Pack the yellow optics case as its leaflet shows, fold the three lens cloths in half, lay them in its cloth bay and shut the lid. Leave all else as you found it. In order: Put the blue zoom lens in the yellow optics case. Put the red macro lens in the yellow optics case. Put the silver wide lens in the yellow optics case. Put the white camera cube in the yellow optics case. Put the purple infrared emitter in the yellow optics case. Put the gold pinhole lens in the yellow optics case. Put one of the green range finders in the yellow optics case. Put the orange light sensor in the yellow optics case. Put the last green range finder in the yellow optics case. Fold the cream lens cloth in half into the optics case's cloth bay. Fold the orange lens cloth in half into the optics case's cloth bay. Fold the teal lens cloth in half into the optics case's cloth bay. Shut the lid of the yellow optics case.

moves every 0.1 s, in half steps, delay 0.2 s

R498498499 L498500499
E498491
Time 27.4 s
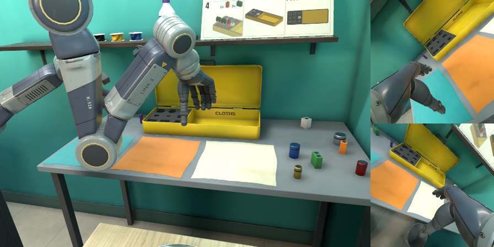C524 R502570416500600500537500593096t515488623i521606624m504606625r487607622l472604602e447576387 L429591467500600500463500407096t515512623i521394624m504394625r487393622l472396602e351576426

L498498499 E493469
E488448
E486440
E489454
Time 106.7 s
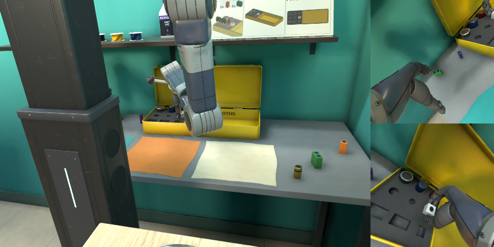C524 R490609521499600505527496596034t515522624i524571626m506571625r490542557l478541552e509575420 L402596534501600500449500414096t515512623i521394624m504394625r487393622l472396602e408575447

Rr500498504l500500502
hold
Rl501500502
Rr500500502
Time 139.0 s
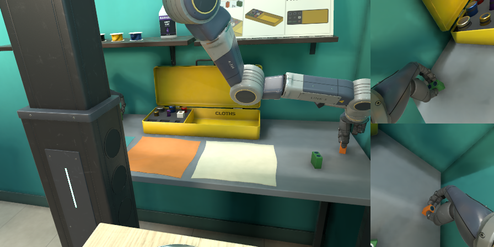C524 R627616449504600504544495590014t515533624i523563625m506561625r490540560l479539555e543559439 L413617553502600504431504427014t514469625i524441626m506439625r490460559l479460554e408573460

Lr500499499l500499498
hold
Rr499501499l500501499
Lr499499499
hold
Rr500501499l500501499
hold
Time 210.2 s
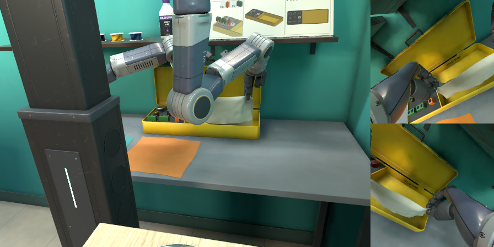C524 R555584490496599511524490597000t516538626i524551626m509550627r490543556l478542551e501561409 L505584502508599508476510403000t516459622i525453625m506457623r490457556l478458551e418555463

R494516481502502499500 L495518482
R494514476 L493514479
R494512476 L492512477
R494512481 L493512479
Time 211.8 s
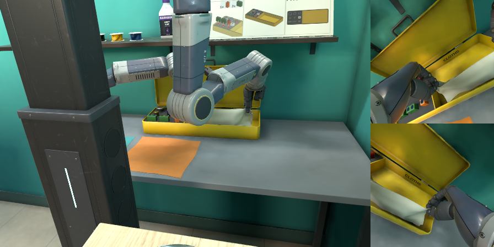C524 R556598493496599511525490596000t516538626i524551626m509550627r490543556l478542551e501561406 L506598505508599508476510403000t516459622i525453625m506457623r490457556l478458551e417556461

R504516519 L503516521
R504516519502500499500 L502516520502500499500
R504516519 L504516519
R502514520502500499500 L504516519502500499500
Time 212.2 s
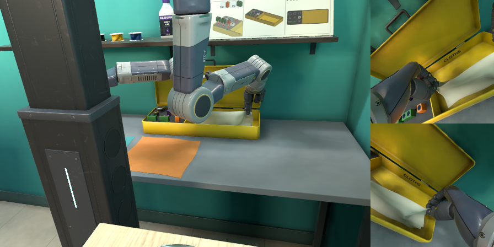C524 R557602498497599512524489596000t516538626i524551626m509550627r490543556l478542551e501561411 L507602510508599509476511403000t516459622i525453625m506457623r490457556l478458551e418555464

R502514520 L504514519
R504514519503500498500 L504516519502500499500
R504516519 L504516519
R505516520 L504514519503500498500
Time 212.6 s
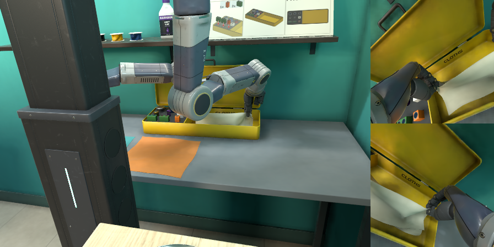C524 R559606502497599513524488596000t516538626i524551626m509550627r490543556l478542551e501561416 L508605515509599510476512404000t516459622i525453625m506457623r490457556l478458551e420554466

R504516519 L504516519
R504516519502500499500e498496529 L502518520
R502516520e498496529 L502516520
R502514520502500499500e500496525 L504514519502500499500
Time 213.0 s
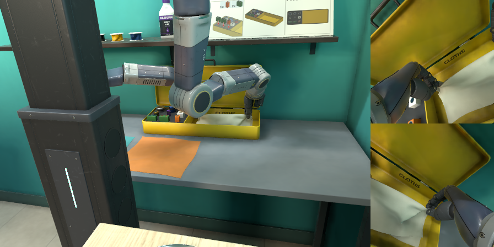C524 R560610507498599514524487596000t516538626i524551626m509550627r490543556l478542551e501560420 L510610519509599511476513404000t516459622i525453625m506457623r490457556l478458551e422553467

R504514519 L504516519
R504516519502500499500 L505516520502500499500
R504514519 L504516519
R502512515502500499500 L502512515502500499500
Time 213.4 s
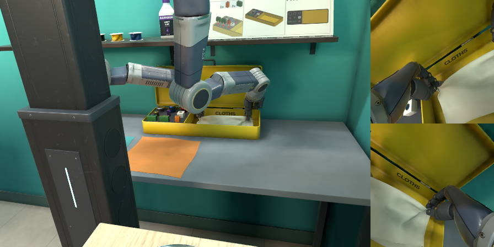C524 R561614512498599515524486596000t516538626i524551626m509550627r490543556l478542551e501559426 L511614524509599512476514404000t516459622i525453625m506457623r490457556l478458551e424551469

R502510512 L501510513
R502508508 L500508509
R501504506502500499500 L500504504502500499500
L499500503
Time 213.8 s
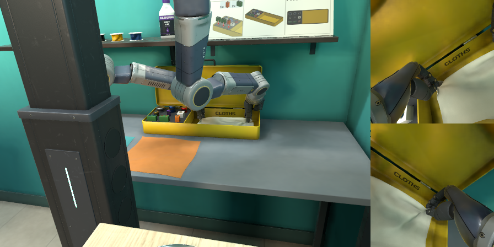C524 R562617515498599516524485596000t516538626i524551626m509550627r490543556l478542551e502558430 L512617528510599513476515404000t516459622i525453625m506457623r490457556l478458551e427549471

hold
L497498499
hold
hold
R497498499
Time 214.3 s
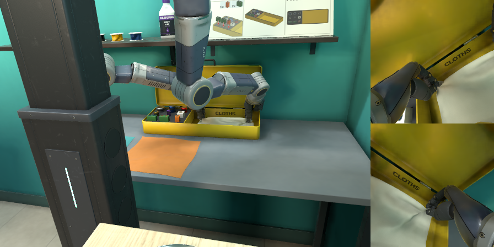C524 R562617516498599517524484596000t516538626i524551626m509550627r490543556l478542551e503558431 L512617528510599513476515404000t516459622i525453625m506457623r490457556l478458551e428549471

hold
L499496498
L499494498
L500490500
L498486501503500501500
L500482500
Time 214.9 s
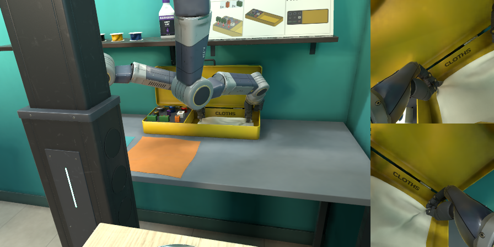C524 R562617516498599517524484596000t516538626i524551626m509550627r490543556l478542551e503558431 L512616528510599513476516404000t516459622i525453625m506457623r490457556l478458551e428549471

L500482500502500499500
L501478502
L501478502503500501500
L501478502504500500500
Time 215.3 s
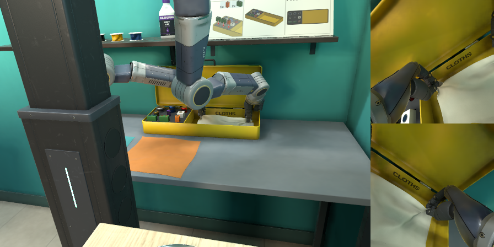C524 R562617516498599517524484596000t516538626i524551626m509550627r490543556l478542551e503558431 L513613529510598515476517404000t516459622i525453625m506457623r490457556l478458551e427549471

L501480502
L500482500502500499500
L500484500
L498488501502500499500
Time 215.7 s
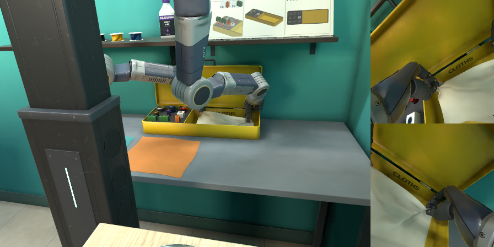C524 R562617516498599517524484596000t516538626i524551626m509550627r490543556l478542551e503558431 L513609529510598517476519405000t516459622i525453625m506457623r490457556l478458551e427549472

L500492500
L499496498
hold
hold
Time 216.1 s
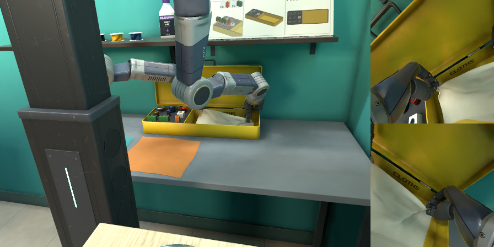C524 R562617516498599517524484596000t516538626i524551626m509550627r490543556l478542551e503558431 L513607530511598518476520405000t516459622i525453625m506457623r490457556l478458551e426549472

L497502499
L497504499
L497506499502502499500
L497510499
L496516500502500499500
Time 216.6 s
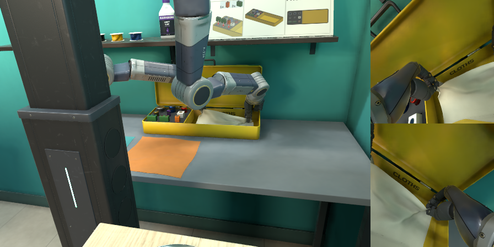C524 R562617516498599517524484596000t516538626i524551626m509550627r490543556l478542551e503558431 L513607530511598518476520405000t516459622i525453625m506457623r490457556l478458551e427549472

L496518500
L496518500503500501500
L496518500
L496518500503500498500
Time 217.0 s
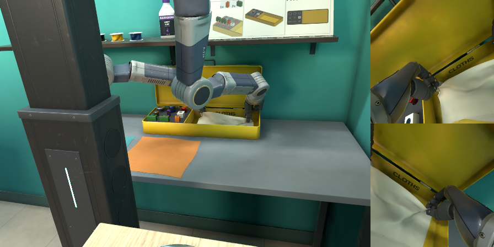C524 R562617516498599517524484596000t516538626i524551626m509550627r490543556l478542551e503558431 L513611530511598519476521405000t516459622i525453625m506457623r490457556l478458551e427549471

L496518500
L495516498502500499500
L496512500
L497508499
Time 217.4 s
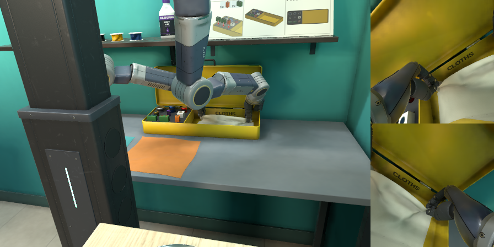C524 R562617516498599517524484596000t516538626i524551626m509550627r490543556l478542551e503558431 L512615531511597521476523406000t516459622i525453625m506457623r490457556l478458551e427549471

L497504499502500499500
hold
L497500499
hold
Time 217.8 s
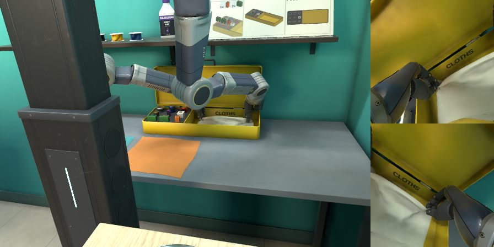C524 R562617516498599517524484596000t516538626i524551626m509550627r490543556l478542551e503558431 L512617531512597522476524406000t516459622i525453625m506457623r490457556l478458551e428549471

hold
Rm497490494 Lt503472486i492517491
Rt500513495i498497498m498495496r499499502l500499501 Lt502480491i495510495m499505495r500501502l500501501
Rt500502498i499505500m499505498r500498506l501499503 Lt500497499i498497500m500491501r500501504l500501503
Rt500494499i500512501m499511499r500499506l501498507 Lt499509502i499489500m501485502r500503507l501502507
Rt500492499i500509500m499511499r500499504l500499504 Lt499512503i500485501m501485502r500502507
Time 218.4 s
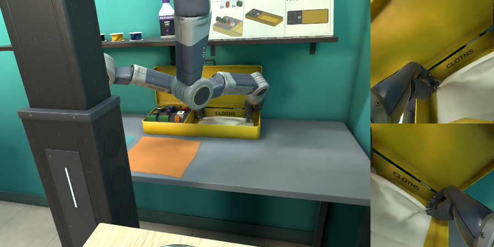C524 R562617516498599517524484596000t515539625i524552626m508551627r490542557l478541552e503558431 L512617531512597522476524406000t516458622i525451625m506456623r490458557l478459552e428549471

Rm499508500r500500502 Lt498515503i499489499m501481503r500501505
Rm499505500r500500502l500500502 Lt499506501i500496500m500482503l500500502
Rm499503500r500500502 Lt500501500m500482503r500500502
Rm499500500r500500502 Lm500484504l500500501
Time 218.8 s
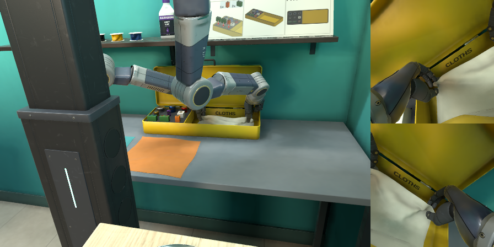C524 R562617516498599517524484596015t515532624i524562626m507562625r490541562l478540556e503558431 L512617530512597522476524406014t515470625i524436625m506445622r490460565l479461558e428549471

Rm500499500r500500502 Lt500499500i500501500m500486503
Rl501499501 Lt500499500m500486504
Rr500499501
Lm500487503
Lm501487503
R497496499 L499492510
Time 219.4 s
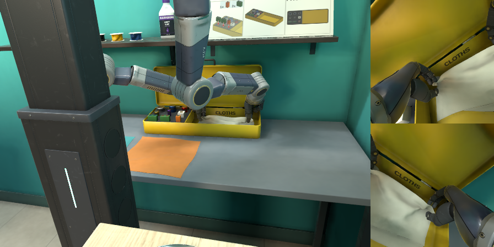C524 R562617516498599517524484596017t515531624i524563626m506563625r490540566l479539559e503558431 L512618529512597522476525406016t515469624i524438626m506438625r490460566l479461559e428549470

R497490499 L498486508496500500500
R497482499 L498478508494500501500
R499476498t500499500i500501500m500501500 L497474506494500501500t500501500i500499500m500488502
R498472497503500501500 L497468502494500501500
R495468496t500498500i500502500m500502500 L496464497492500502500t500502500i500498500m500488501
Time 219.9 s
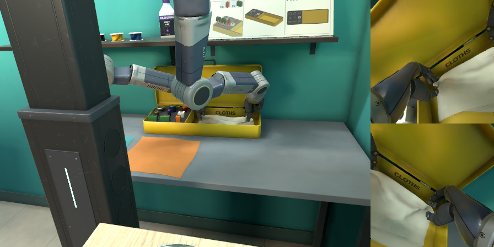C524 R562615516498599517524484596017t515531624i524563626m506563625r490540566l479539559e502558431 L512616530511597520476523406017t515469624i524438626m506436626r490460566l479461559e427549471

R494468490500500500500 L495466491492500502500m500491501
R494472481497500499500t500498500i500502500m500502500 L495470482494500501500t500502500i500498500m500504499
R494474476496500500500 L492472477494500501500m500509498e489504501
R493476474494500501500t500498500i500502500m500502500 L493474474494500501500t500502500i500498500
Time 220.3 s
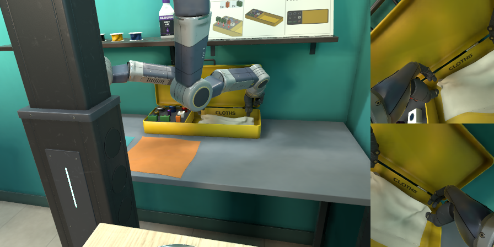C524 R562609515498598518524483596020t515529624i524564626m506565625r490540566l479539559e502559429 L511609529510598515476517405026t515471624i524436626m506424627r490460566l479461559e425550471

R492480477 L494480476494500501500
R493484483497500502500t500498500 L494484481t500502500
R495488487i500501500 L495486487498500501500i500499500
R497490490 L495490491498500501500
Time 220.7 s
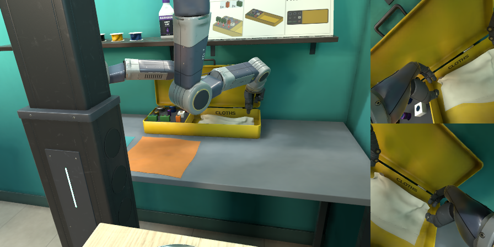C524 R560604510498599514524487596024t515527624i524566626m506567625r490540566l479539559e501560424 L510604524509599511476513404024t515472624i524434626m506432625r490460566l479461559e423551470

L497496495
hold
hold
hold
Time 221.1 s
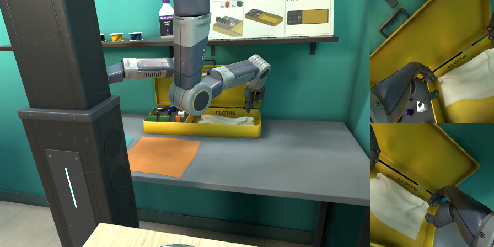C524 R560602508497599513525488596026t515526624i524567626m506567625r490540566l479539559e501560423 L510602522509599510476511404026t514474624i524433626m506433625r490460566l479461559e422552469

R495498491498500501500m500501500 L494496490m500499500
R489494481t500498500i500502500m500503500 L488494479t501502500i500498500m500498500
R483492466 L481494467497500499500
R478492453497500499500t500496500i500504500m500504500 L477492455t500504500i500496500m500497500
R472488442497500502500 L470490443498500501500
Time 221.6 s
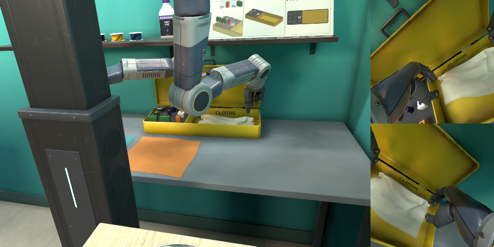C524 R559602506496599512525489596027t515526624i524568626m506568625r490540566l479539559e501560421 L509601520509599510476511404027t515474624i524432626m506432625r490460566l479461559e420553468

R467488433497500502500t500496500i500504500m500503500 L466490434497500502500t500503500i500497500m500497500
R464490431497500502500m500502500 L465492433496500500500t500503500i500498500m500497500
R461490435497500502500t500497500i500502500m500502500 L463492434496500500500t500503500i500497500m500497500
R454496443497500502500e517476408 L455496440
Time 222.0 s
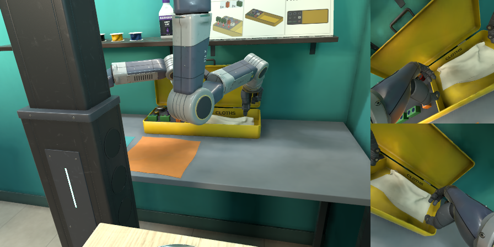C524 R553600494496599510525491596035t515522624i524572626m506572625r490540566l479539559e502561404 L503600508509599507475509403034t515478624i524428626m506428625r490460566l479461559e414557461

R445502451497500502500i500501500m500501500 L447502450498502501500
R439506456m500501500 L439506456498502501500
R434510459498502501500 L435510461498502501500t500501500m500499500
R432512460 L431512463498502501500
